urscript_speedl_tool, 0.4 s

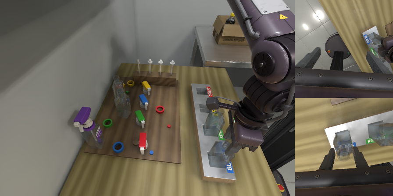R 233 404 211, 0 100 0, 28 0 96, 42. L 363 176 52, 0 100 0, -74 0 67, 110. Base. Camera 562, -1 70 71, 100 2 0

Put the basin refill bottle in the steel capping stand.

speedl(in_tool([0.039, -0.001, -0.083, 0.00, 0.01, 0.00]), a=5) # right
rq_move(148) # right
speedl(in_tool([0.000, 0.000, 0.000, 0.00, 0.00, 0.00]), a=5) # left
rq_move(0) # left
set_base([0.000, 0.000, 0.000])
